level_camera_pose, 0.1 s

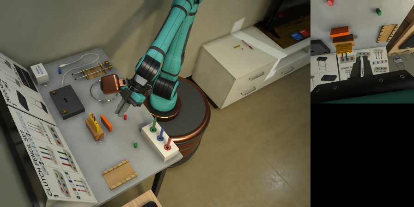R -34 966 703, -45 77 -45, 70 -1 -72, 8. Camera 1152, 9 78 62, 99 -12 0
R491742426455577455570499428008

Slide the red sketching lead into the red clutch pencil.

R476743431448576461561500421009
